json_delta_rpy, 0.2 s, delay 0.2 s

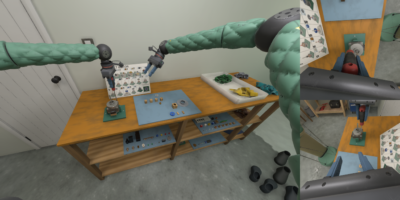R 819 75 1162, -46 55 -70, 77 64 0, 50. L 745 318 1103, 0 0 -100, -100 -4 0, 33. Camera 151 10 1461, 77 6 -63, 7 -100 0

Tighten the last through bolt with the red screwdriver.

{"left": {"position": {"x": -0.1, "y": 0.2, "z": -0.5}, "rotation": {"roll": 0.0, "pitch": 0.0, "yaw": 23.1}, "grip": 0.17}}
